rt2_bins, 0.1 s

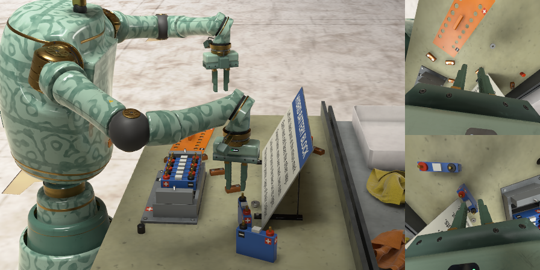R 542 -255 146, -1 1 -100, -99 12 1, 26. L 460 332 212, -1 -1 -100, 93 37 -1, 26. Base. Camera 616 -1701 875, -10 92 -38, 99 10 -2

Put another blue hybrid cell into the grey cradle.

0 138 111 123 128 128 116 196 128 128 128 128 128 128 196 128 128 128
